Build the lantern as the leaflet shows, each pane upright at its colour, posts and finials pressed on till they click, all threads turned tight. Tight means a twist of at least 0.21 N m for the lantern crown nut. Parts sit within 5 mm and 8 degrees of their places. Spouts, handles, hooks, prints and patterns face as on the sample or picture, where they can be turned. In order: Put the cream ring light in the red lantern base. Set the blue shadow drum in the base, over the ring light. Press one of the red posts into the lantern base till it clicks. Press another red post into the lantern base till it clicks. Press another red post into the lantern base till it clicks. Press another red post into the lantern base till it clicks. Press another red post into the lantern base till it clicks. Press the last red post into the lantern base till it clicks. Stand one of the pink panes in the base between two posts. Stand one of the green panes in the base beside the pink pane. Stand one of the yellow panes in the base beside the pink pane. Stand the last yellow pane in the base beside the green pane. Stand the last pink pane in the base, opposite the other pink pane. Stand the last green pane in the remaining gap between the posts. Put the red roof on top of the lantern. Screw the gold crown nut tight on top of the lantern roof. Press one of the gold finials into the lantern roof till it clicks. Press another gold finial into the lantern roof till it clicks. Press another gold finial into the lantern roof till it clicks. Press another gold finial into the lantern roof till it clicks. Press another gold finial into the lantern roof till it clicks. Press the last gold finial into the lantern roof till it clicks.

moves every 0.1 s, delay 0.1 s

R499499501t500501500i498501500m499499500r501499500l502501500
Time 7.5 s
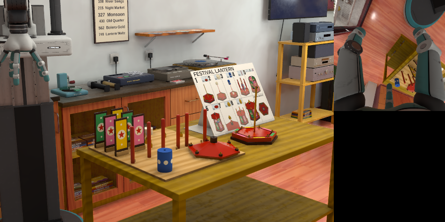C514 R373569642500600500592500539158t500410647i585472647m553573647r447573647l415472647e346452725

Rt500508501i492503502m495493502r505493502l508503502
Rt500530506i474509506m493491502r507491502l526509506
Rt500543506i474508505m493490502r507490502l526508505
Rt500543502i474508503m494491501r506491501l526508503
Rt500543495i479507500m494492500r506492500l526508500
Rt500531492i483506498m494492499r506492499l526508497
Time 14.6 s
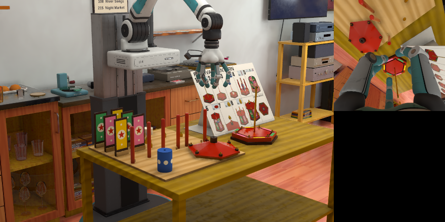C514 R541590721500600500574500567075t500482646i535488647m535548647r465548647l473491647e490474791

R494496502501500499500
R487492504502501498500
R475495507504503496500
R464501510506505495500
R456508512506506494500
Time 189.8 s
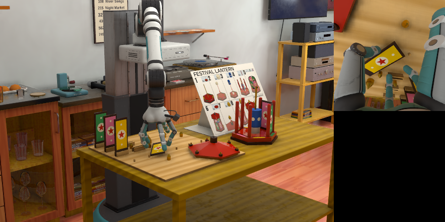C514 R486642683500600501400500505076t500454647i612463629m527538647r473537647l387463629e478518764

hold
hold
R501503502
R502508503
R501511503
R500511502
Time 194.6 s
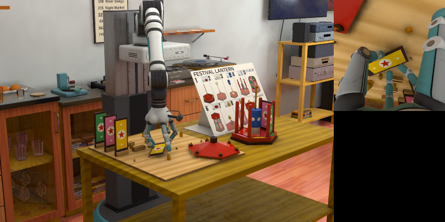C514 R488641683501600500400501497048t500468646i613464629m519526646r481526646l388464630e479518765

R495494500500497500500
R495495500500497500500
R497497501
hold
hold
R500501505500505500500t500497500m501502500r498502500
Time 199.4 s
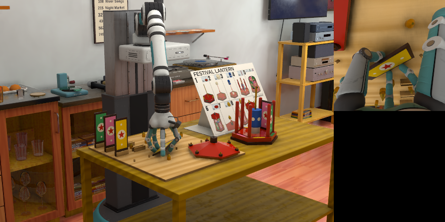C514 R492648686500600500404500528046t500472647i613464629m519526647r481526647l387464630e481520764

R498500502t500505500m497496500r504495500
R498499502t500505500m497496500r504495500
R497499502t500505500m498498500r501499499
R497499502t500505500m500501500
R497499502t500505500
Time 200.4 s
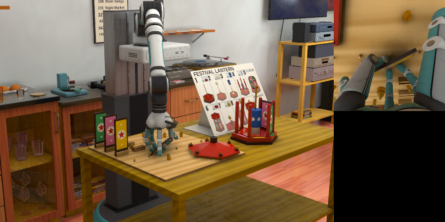C514 R489648687500600500404501528030t500487647i613464629m517523647r484522646l387464629e479519764

R497498502t500505500
R497499502t500506500
R498499502t500506500
Rt500503498m498497499r501498500
Rt500504496i497501502m496494497r503495498l503501503
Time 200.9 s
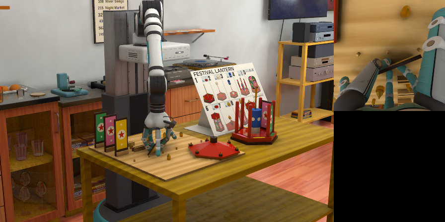C514 R487648688501600500404501528025t500494647i613464629m517523647r484522646l387464629e479518764

Rt500504496i493502506m495493497r504495498l506502505
Rt500504497r503496498
Ri494502505m498496499l506502505
Rt500505497i494502505m498495498r502497499l506502505
Rt500510494i494502505m496491496r504494497l506502505
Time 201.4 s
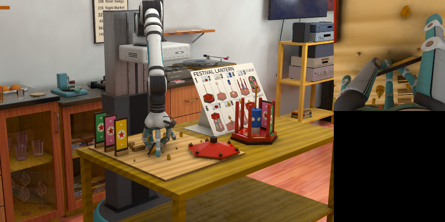C514 R487648688501600500404501528017t500496645i605466636m514520646r487517644l391465633e479518764

Rt500511493i494502504m495490495r505493496
Rt500511493m494489495r505492496l506501505
R500499500t500512492m494488494r505491495
Rt500513491i496501502m495487493r505490494
R500499501i494502503l506501505
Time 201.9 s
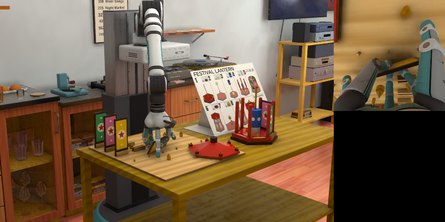C514 R487648688501600500404501528012t500497644i598468641m511520645r490514643l394466635e479518764

R500498501t500508495i494502503m500490497r501497499l507502505
R500497501i495502503m501490497l506501504
Ri495501502m502490497r500498500
Rm502489497r500498499l505501503
Rl505501503
Rm503488497l505501503
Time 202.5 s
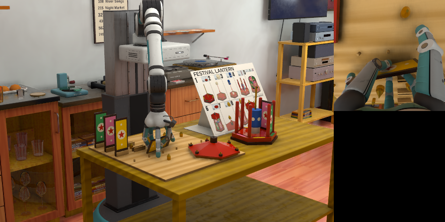C514 R487647688500600500404501528012t500496644i588471645m511519645r490513642l401469641e479517765

hold
Rl505500503
Rm504488496
hold
Rt500504497m499495500r504497500l493498495
Rt500505495l491497494
Rt500507494r505498500l490497493
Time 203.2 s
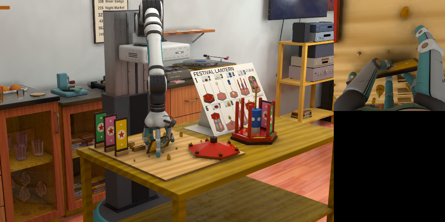C514 R487647688501600500404501528012t500495645i588471645m511519646r491512643l399469640e479517765

Rt500509493r505497500l491496492
R500498501t500512492m500495500l493497494
Rr503496500l497497497
Rt500511493r501495500l497497497
Rm500494499r500494500l497497497
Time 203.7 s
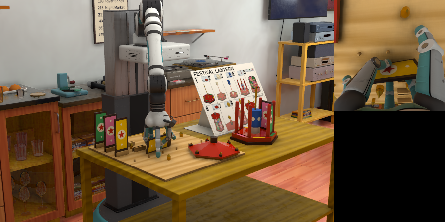C514 R487647688500600500404501528010t500496644i588471645m509519647r494512645l390465632e479517765

hold
hold
hold
R499499501500500498500
R498500501499500496500
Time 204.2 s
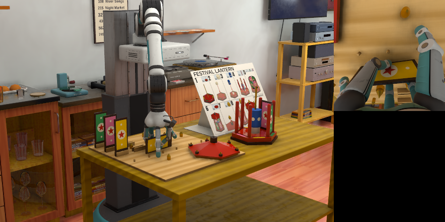C514 R488647688501600500404501528010t500496644i588471645m509519648r492511647l387463629e478517765

R498500502498500496500
R499499502499500497500
R500499501499500498500
R500500501499500498500
R500499501500500499500
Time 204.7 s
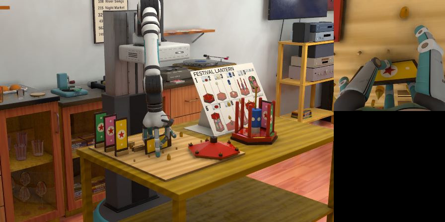C514 R487647688507600498404507528010t500496644i588471645m509519648r492511647l387463629e477516765

hold
hold
Rt500498501i508498496m503504500r498502500l503503503
Rt500496502i511497494r497504500l504504505
Rt500496502i511497494l505506505
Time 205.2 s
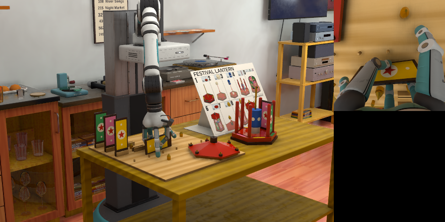C514 R487647688507600498404507528012t500495644i592470643m509521648r491513647l388464630e477516765

Rt500497502i510497494m503504500l502502502
Rt500501500i508497494m503504499r500499500l499499499
Rt500502499i506498495m503504499r501498500l498497498
Ri505498495m504504500r501499500l498497498
Rt500500501i507498494m506504500l498498498
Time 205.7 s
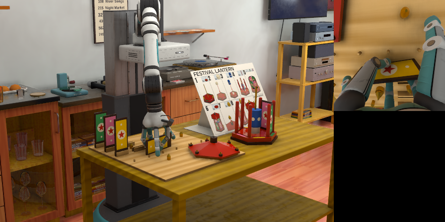C514 R487648688507600498404507528019t500493645i605466635m513526646r490514647l390466632e477517765

Rt500499501i506498495m507503500r499501499l497498496
Rm506503500
Rt500499500l497498496
Rm502501500l496498496
Rm502501500l496499496
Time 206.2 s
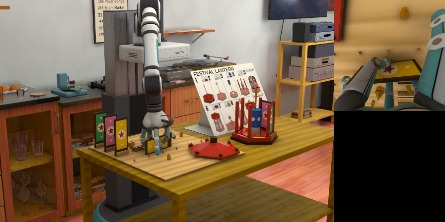C514 R487648688507600498404507528025t500492646i611464630m521530647r490515646l389464631e477516765

R500498501
R500497501l497499496
R500494501m499500500l499499498
R500492501m499500500l501500500
R500490501l503501502
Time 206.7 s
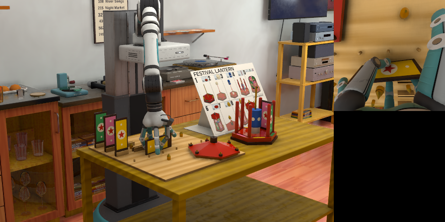C514 R487646688507600498404507528026t500492646i611464630m522530647r489515646l386463628e477515765

R500488502
R500488501
R500490501
R500492501
R500494501
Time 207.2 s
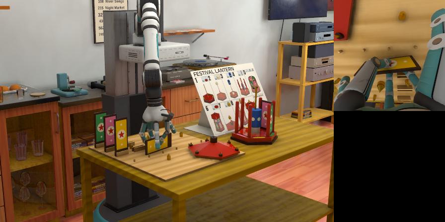C514 R487641688507600498404507528026t500492646i611464630m521530647r489515646l390464630e476511766

hold
hold
hold
R499499501500506501500t500491500i501499499m498497500r501499500l497499499
R498499501501512502500m496494500
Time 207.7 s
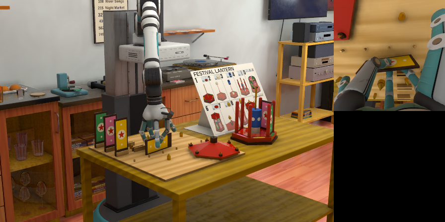C514 R487640688506600498405507532027t500490646i612464629m521530647r490515646l388464629e477511766

R498499502501516502500m495492500
R497499502501518502500i501500500m494490500
R497498502501518503500m493490500
R498498501502517503500
R499499501501513502500t500504499i498501502m499499498r502497499l501500500
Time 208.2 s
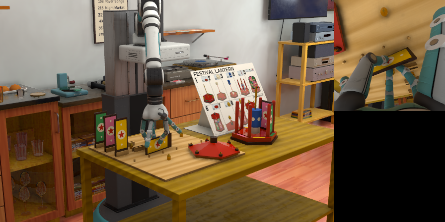C514 R486640688501600500420501560021t500483646i613463629m513517647r490514646l388464630e478511766

R498500501500508501500t500500501i499500501m499499499r500500501l500500499
R495500497500504501500m498497500r500500501
R492501492t500501499i499500501m498497499r501499499l498499498
R490503489t500499500i500501500m498497501r499500500l498499498
R488503488i500500499m499498500
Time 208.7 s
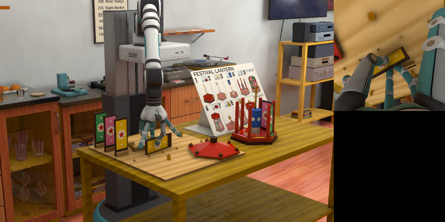C514 R482641685500600500425500567016t500485646i612463630m511514646r491512646l391464633e476515765

R489503490i501500499r499501501l496499496
R492502493
R495500495i502499498
R497500497i504499497
hold
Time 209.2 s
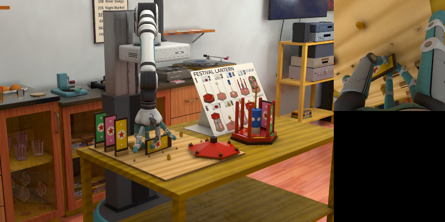C514 R478643680500600500425500566018t500483647i611464631m510514646r490513647l391465633e474521764

Ri502499498
hold
hold
Rt500503500m498498500r503497500
R500498501500501500500t500505500m497496500r504495500
Rt500505500
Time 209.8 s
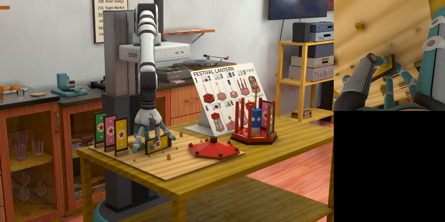C514 R478643680500600500426500567013t500486647i613463629m509512647r492512647l391465633e474521764

R500499501t500505500m497496500r504495499
Rt500505500m497496500r504494500
Rm497496500r505494502
Rt500500499m495495501r501499499
Rt500504498m497497498r504494495l497499497
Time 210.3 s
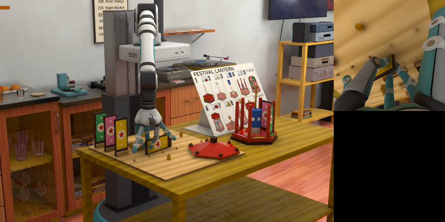C514 R478643680500600500426500567005t500489648i613463629m507508649r494508651l391465633e474521764

Rt500508496i497501503m496495495r505493492l499500499
Rt500508496i494502506l502501502
Ri493503506l504501503
Ri493503506l504501503
Ri494502505r505493496
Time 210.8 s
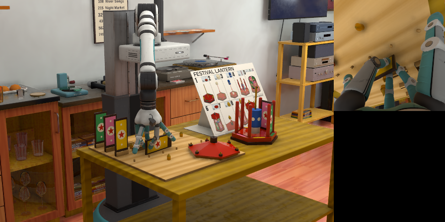C514 R478643680500600500426500567004t500491647i606466635m507508647r494508648l395466636e474521763

Ri494502505l505502503
Ri496501503l505502503
Ri499500500l505502503
Rl506502503
Rl506502503
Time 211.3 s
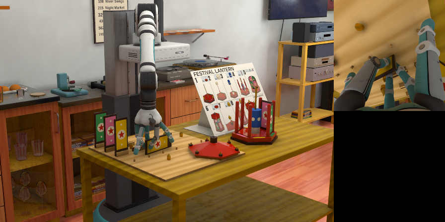C514 R478643680500600500426500567004t500491647i599468641m507509647r494508648l402468640e474521763

Rt500505497m496496497r504494496
Rt500504498i505498496m497497498l500500501
R501499501i507498495m497498498r504495497l497499498
Rt500503498i508498494r503495497l495498497
R500497501500500499500i508498494r503496497l494498496
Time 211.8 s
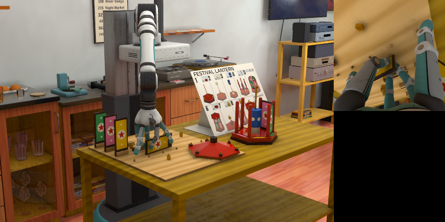C514 R479643680500600500426500567005t500490647i601467639m507509647r494508648l403469641e474521763

R500493502502500498500i507498495m498497498l494498496
R501488503504500496500t500503499i506498495l494498497
R503484504505500495500i505498496m498498499r503496498l495498497
R504482505506500495500i503499497l497499498
R505482506506500494500i501499499l498499498
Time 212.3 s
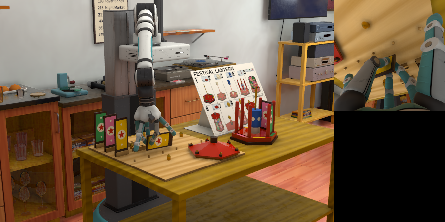C514 R480637681507599508426500567005t500490647i608465633m507509647r494508648l395466636e473521764

R505483506506500494500i501500499
R505483507506500494500
R506484509507500494500i503499497l499500499
R506485509507500494500r502497498
R507486510506500495500
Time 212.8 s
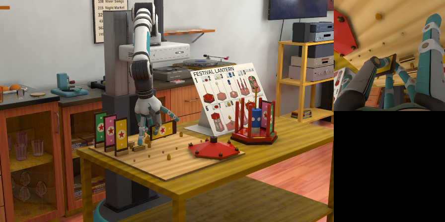C514 R483628685518596520426500567005t500490647i606466635m507509647r494508648l393465634e471521763

R508486510506500495500
R509487511506500494500
R509489512504500496500
R510489512
R511490513496500504500
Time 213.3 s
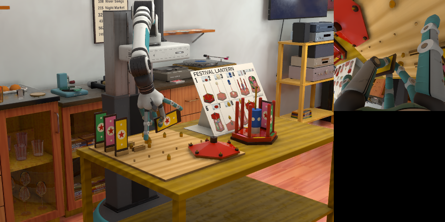C514 R488622691525593527426500567005t500490647i605466636m507509647r494508648l393465634e471516764

R512490514492500508500
R512490515490500510500
R512492515489500510500
R512493515489500510500
R512494515489500510500
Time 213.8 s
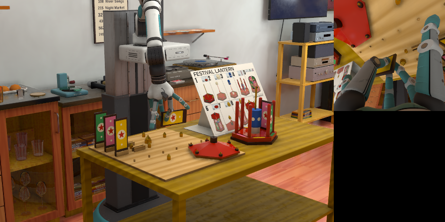C514 R495618698508599509426500567005t500490647i605466636m507509647r494508648l393465634e479495773

R513496515492500507500
R513497515495500504500
R512498514
R511498513
R511499513
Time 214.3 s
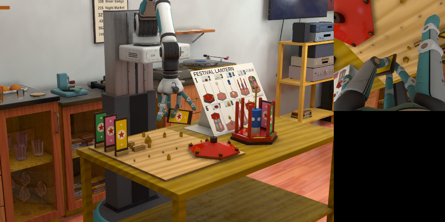C514 R501617705500600500426500567005t500490647i605466636m507509647r494508648l393465634e485486779

R510501513
R508501511
R506500507
R503500504
hold
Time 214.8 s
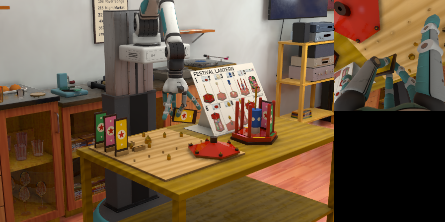C514 R505618709500600500426500567005t500490647i605466636m507509647r494508648l393465634e487485781

R499499501
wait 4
R499499500
hold
hold
hold
Rt500507496m496496497r505494496l499500500
Rt500512493i503499498m493492494r507490493l503501502
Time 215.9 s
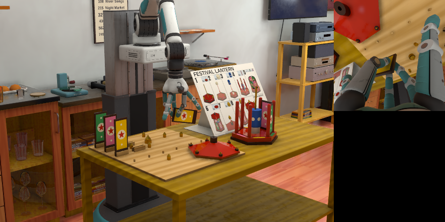C514 R505618709501600500426500567005t500490647i605466636m507509647r494508648l393465634e487485781

Rt500517489i500499500m490488491r510486490l506502505
Ri497501502
Ri495502504l506502504
Rl506502504
Ri495502503l505502503
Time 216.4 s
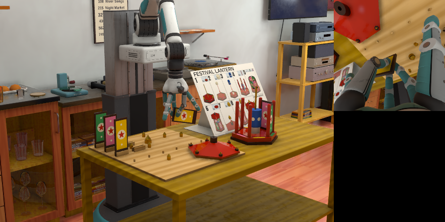C514 R505618709501600500426500567003t500491646i603467638m506508647r494507648l400468639e487485781

Ri497501502l506502503
hold
Ri496501502l505501503
Ri496501502l505501502
R499499501499498499500
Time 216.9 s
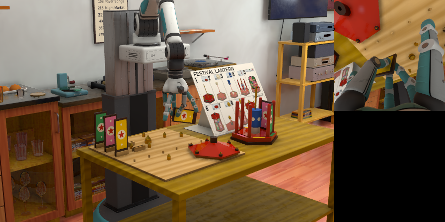C514 R505618709501600500426500567003t500491646i597468641m506508647r494507648l407470643e487485781

R499499502499495498500i496501502l503501501
R498498502498492496500
R497498502498489493500i496501502m490489491r509487491
R497499502497487492500
R497498502496486491500i497501501
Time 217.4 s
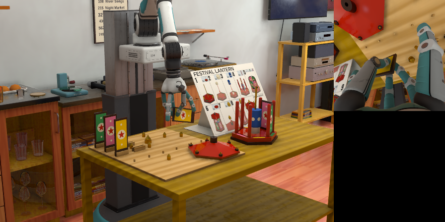C514 R505618709509600498418508556003t500491646i592470644m506508647r494507648l411471645e484483781

R497498502496485491500
R497498502495485491500
R497498503495485492500
R497497503494485492500
R497497503494485491500
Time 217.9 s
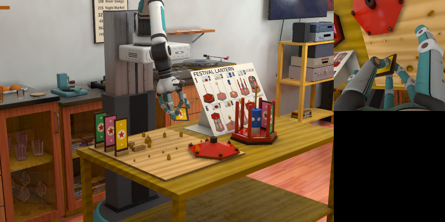C514 R504617710526596494408526529003t500491646i589471645m506508647r494507648l411471645e478481782

R497497502493485492500
R497497502492486492500
R498496503492486492500
R498496502492486492500
R497496502491486492500
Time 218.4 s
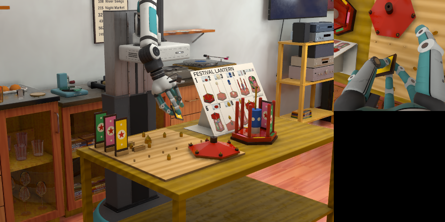C514 R503615711542590490410543499003t500491646i589471645m506508647r494507648l411471645e473480782

R497496503490486492500
R497496503490487493500
R498496503490487493500
R498496503489487493500
R497496502488488493500
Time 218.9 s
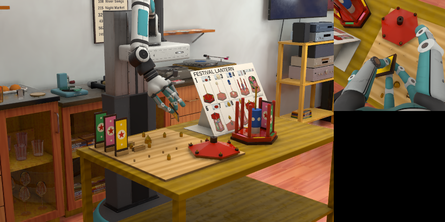C514 R502613711558581487420552468003t500491646i589471645m506508647r494507648l411471645e467481781

R497496503488488493500
R498496503488488493500
R498497502488489493500
R498497502487490493500
R498497503487490493500
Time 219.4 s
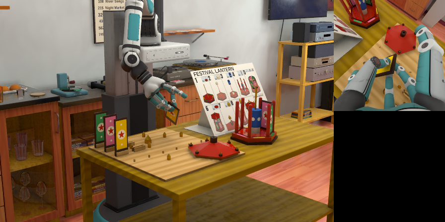C514 R502612712571569483437550441003t500491646i589471645m506508647r494507648l411471645e462484779

R498498503487490494500
R498499502487491494500
R498500503487492494500
R498501503486492494500
R498502503485492494500m489489490r508488491
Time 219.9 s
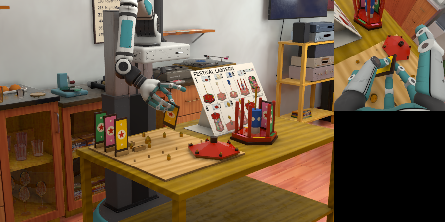C514 R501611713581555481455539420003t500491646i589471645m506508647r494507648l411471645e458490776

R498503503485493494500
R498504502485493494500
R499505502485493494500
R499507503485494494500
R498508503485495495500
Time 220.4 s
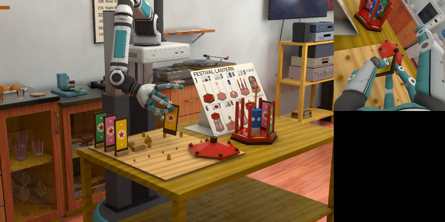C514 R500613713589540479470518406003t500491646i589471645m505508646r494507648l411471645e453499772

R499507503487496496500
R500505503490497497500
R499503502493498497500
R499503501495499498500
R500502501497499499500
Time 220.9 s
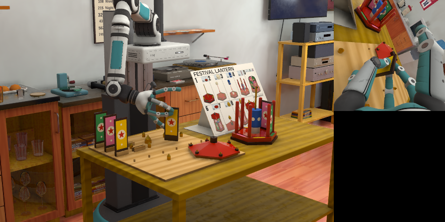C514 R500617714593529478477501403003t500491646i589471645m505508646r494507648l411471645e451506769

R500501502497499499500
hold
hold
hold
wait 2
R501499502t499516490m490489491r509489492
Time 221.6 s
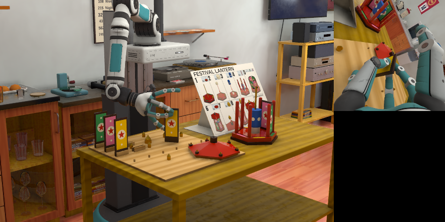C514 R500618714594527478478497403003t500491646i589471645m505508646r494507648l411471645e451508769

hold
hold
hold
R500500503499500500500
R500502504498500500500
R500502504498500500500t499516490
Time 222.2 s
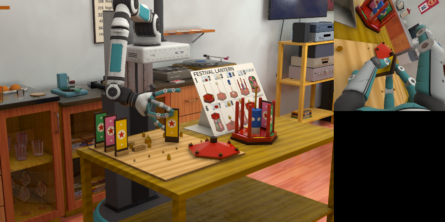C514 R500618714594527478478497403003t500491646i589471645m505508646r494507648l411471645e451508769

R500501503t499516490
Rt499516490
Rt499516490
Rt499516490
Rt499516490
Rt499512493m492491493r506491495
Rt500504498m497497498r502497498
Rt500499500m500501500r500500499
Rr500501500
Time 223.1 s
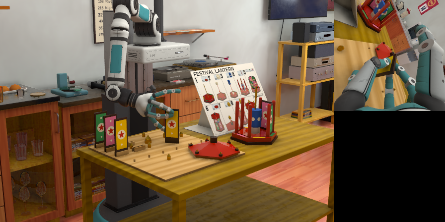C514 R500619715594527477478495403004t500491647i589471645m506509647r494508648l411471645e450508769

Rt500500499m500500499r500500499
Rt500500499m500500499r500500499
Rt500497499m501502499r499502499
Rt500496500r498503500
hold
